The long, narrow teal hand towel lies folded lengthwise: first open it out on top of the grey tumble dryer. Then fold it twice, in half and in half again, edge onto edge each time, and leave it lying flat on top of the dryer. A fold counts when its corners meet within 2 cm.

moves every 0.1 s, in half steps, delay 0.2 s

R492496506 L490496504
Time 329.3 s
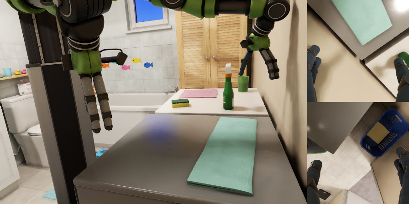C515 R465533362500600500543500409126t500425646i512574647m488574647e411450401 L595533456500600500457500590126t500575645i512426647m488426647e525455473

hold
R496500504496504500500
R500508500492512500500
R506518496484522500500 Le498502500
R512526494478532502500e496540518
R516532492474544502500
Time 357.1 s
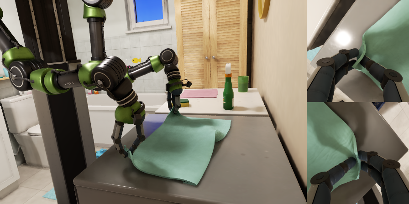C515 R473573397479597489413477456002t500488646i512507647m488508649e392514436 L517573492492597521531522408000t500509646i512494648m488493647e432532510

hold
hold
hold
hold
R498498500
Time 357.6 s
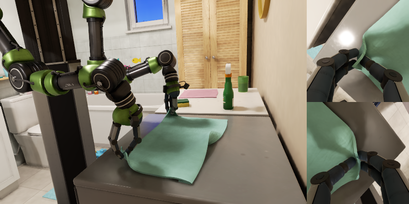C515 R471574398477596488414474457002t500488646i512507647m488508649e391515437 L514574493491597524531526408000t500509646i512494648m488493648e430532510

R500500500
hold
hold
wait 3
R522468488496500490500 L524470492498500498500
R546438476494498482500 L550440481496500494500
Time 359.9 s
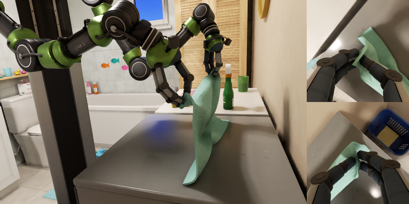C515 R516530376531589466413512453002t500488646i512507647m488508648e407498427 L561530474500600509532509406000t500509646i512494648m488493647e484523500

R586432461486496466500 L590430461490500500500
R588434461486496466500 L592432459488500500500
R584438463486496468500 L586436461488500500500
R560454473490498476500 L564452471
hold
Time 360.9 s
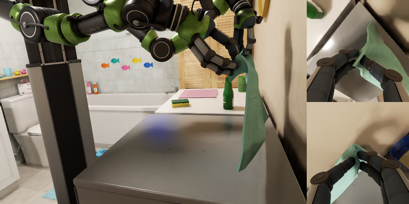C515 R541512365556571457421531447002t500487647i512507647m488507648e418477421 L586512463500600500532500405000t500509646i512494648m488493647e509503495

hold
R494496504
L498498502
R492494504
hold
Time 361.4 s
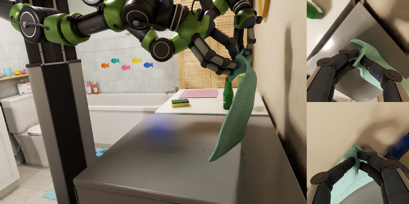C515 R541512365556571457421531447002t500487647i512507647m488507648e418477421 L586512463500600500532500405000t500509646i512494648m488493647e509503495

hold
hold
hold
hold
hold
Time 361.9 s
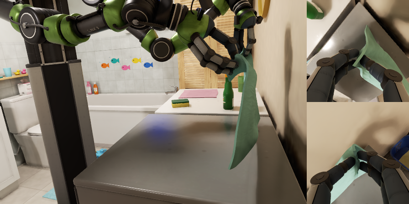C515 R540512365556571457421531447002t500487647i512507647m488507648e418478421 L586512463500600500532500405000t500509646i512494648m488493647e509503495

hold
hold
hold
hold
hold
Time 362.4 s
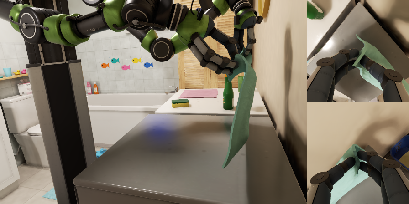C515 R540512365556571457421531447002t500487647i512507647m488507648e418478421 L586512463500600500532500405000t500509646i512494648m488493647e509503495

hold
hold
hold
hold
hold
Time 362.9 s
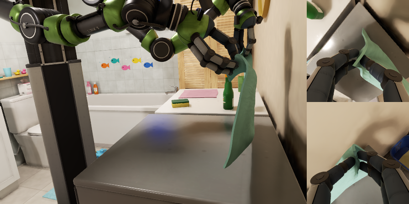C515 R540512365556571457421531447002t500487647i512507647m488507648e418478421 L586512463500600500532500405000t500509646i512494648m488493647e509503495

hold
hold
hold
hold
hold
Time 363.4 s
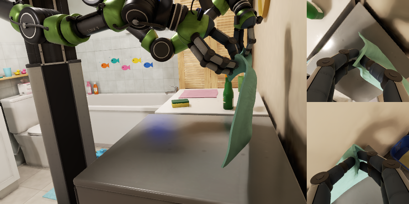C515 R540512365556571457421531447002t500487647i512507647m488507648e418478421 L586512463500600500532500405000t500509646i512494648m488493647e509503495

hold
hold
hold
hold
hold
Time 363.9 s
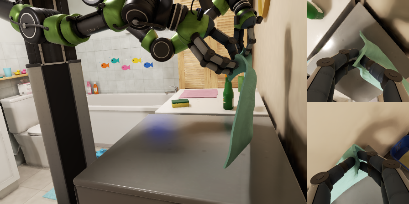C515 R540512365556571457421531447002t500487647i512507647m488507648e418478421 L586512463500600500532500405000t500509646i512494648m488493647e509503495

hold
hold
hold
hold
hold
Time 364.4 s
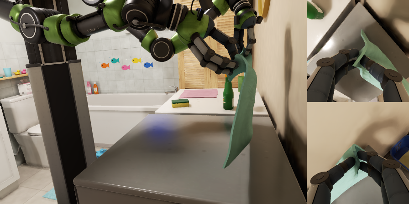C515 R540512365556571457421531447002t500487647i512507647m488507648e418478421 L586512463500600500532500405000t500509646i512494648m488493647e509503495

hold
hold
hold
hold
hold
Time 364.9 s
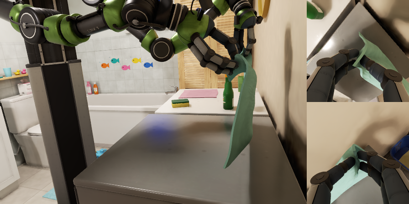C515 R540512365556571457421531447002t500487647i512507647m488507648e418478421 L586512463500600500532500405000t500509646i512494648m488493647e509503495

hold
hold
hold
hold
hold
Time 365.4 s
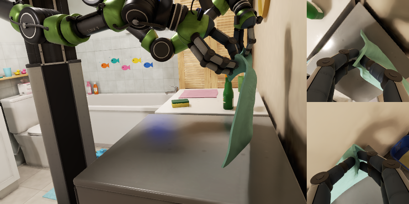C515 R540512365556571457421531447002t500487647i512507647m488507648e418478421 L586512463500600500532500405000t500509646i512494648m488493647e509503495

hold
hold
hold
hold
hold
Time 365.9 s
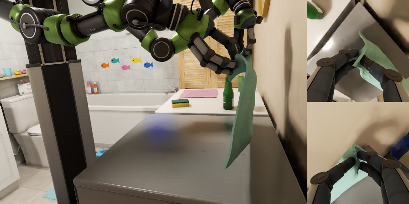C515 R540512365556571457421531447002t500487647i512507647m488507648e418478421 L586512463500600500532500405000t500509646i512494648m488493647e509503495

hold
hold
hold
hold
hold
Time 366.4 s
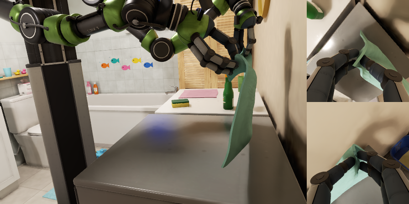C515 R540512365556571457421531447002t500487647i512507647m488507648e418478421 L586512463500600500532500405000t500509646i512494648m488493647e509503495

hold
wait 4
R486520506506500508500 L486506504
R474542510512500516500 L474514510
R444564523520500528500 L442532525
R414570535524500534500 L412544539
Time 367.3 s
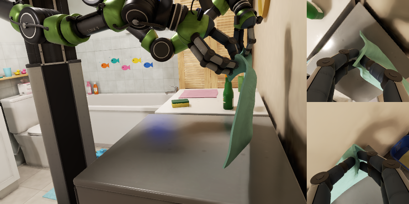C515 R540513365555572458420530448002t500487647i512507647m488507648e418477421 L585513463500600500532500405000t500509646i512494648m488493647e508504495

R388568547528500540500 L387552551
R375560553530502542500 L373554557
R371558555530502542500 L369558559
R371562555530502542500 L369564557500500502500
R377570553530502542500 L375576555
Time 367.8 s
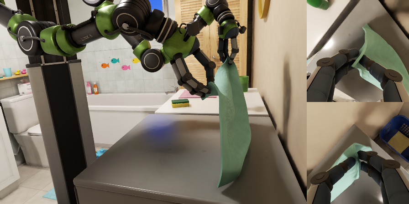C515 R523527373536589472415520452002t500487646i512507647m488507648e411491423 L568522471500600500532499405000t500509646i512494648m488493647e491519501

R384576549532500544500 L381584551
R388584547530500542500 L387592551
R392590545528500540500 L388598549
R394598545518500532500 L392604547504500502500
R398600545508502524500 L396608545510500504500
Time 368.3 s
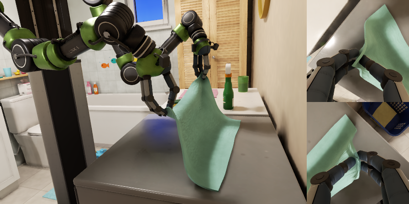C515 R501540382512599490411507455002t500488646i512507647m488508648e405498424 L547536481500600499532499405000t500509646i512494648m488493647e470528506

R404604545498500522500 L400612541516500506500
R410604543492500522500 L406614539522500508500
R418598539488500526500 L414610535528502510500
R428586535486500528500 L426602531530502510500
R440568527486500526500 L438584525528502510500
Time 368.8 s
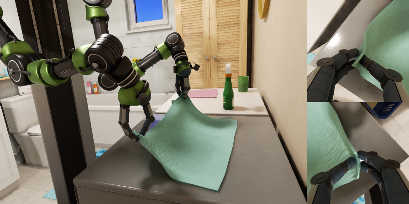C515 R482560391494600496411493455002t500488646i512507647m488508648e395510430 L527557489497600506532507406000t500509646i512494648m488493647e443532508

R454552520488500522500 L452566518522500508500
R470532514492500514500 L468540512
R482516508 L482520508508500502500
hold
hold
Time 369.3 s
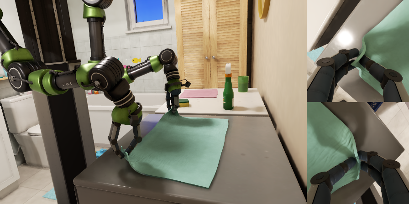C515 R470574397478597488413475457002t500488646i512507647m488508649e391515436 L515574495491597523531525408000t500509646i512493648m488493648e430532510

hold
hold
hold
R498500500
R500500498
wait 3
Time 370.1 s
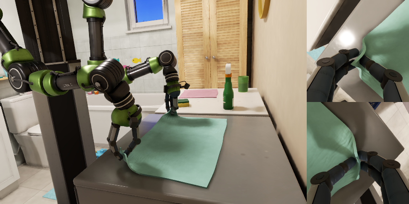C515 R470575397477597488414474457002t500488646i512507647m488508649e391515436 L515574495491597524530526408000t500509646i512493648m488493648e430532510

hold
Rt500506498i500496498m500494497 Lt500495497i500505497m500503498
Rt500491500i500512500m500510499 Lt500511500i500489500m500487500
Rt500474500i500529500m500528499 Lt500525500i500472499m500471500
Rt500473500i500534499m500533498 Lt500530500i500467499m500466499
Rt500475499m500527499 Lt500527499m500474499
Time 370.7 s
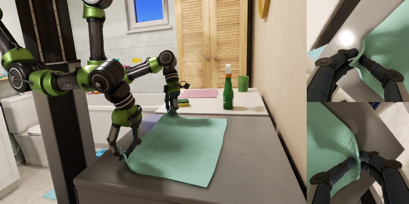C515 R470575396477597488414474457009t500485646i512511647m488511648e391515436 L515574495491597524530526408006t500512646i512490648m488489647e430532510

Rt500487499 Li500484499
hold
hold
hold
Lm500499500
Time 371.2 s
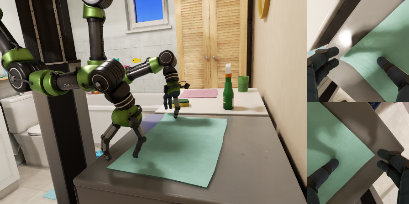C515 R470575396477597488414474457068t500457645i512542647m488542647e391515436 L515574495491597524530526408068t500544645i512458647m488458647e430532510

R496484502502500494500 L498486500494500498500
R496462500506500486500 L498462502486500494500
R494438500510500480500 L496438504478500492500
R494426500514500474500 L496424504472500490500
R492420500514500472500 L496420504470500490500
R494418500514500472500 L496418504470500490500
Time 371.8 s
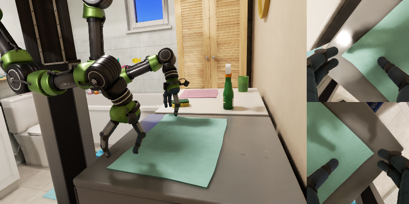C515 R470569396484598491412481456069t500456645i512543646m488543647e388517436 L515569495494598517531518407070t500544645i512457647m488457647e429531509

R494432500512500478500 L498432504476500490500
R496454500508500486500 L498454504484500494500
hold
hold
hold
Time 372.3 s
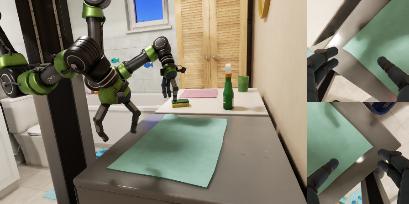C515 R470557396499600498411498455069t500456645i512543646m488543647e384519435 L515557495499600501532501405070t500544645i512457647m488457647e429531508

hold
R510498530502488498500 L516498462498510500500
R523498560504478498500 L533498422496522500500
R533500586506468496500 L549498388494532502500
R537500596506464496500 L555500375494538502500
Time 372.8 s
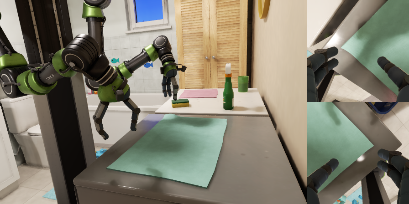C515 R471556398500600499412500453069t500456645i512543646m488543647e383519435 L516556493499600499530499404070t500544645i512457647m488457647e430532508

R537502598508462496500 L555502371492538502500
R537502598508462496500 L555502371492540500500
R535506598506464496500 L555504371492538500500
R535508600506464496500 L555508371490538500500
R535512600506464494500 L555512371490538500500
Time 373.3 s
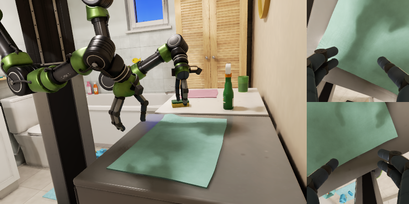C515 R478556416502600504425504433069t500456645i512543646m488543647e387518439 L527556469497600496505496400070t500544645i512457647m488457647e447532507

R535516598506462494500 L555514371490538498500
R535518598506462494500 L555516371490538498500
R535520598506464494500 L555518371492538498500
R535522598506464494500 L555520373490538498500
R533522592506466494500 L551520379492536498500
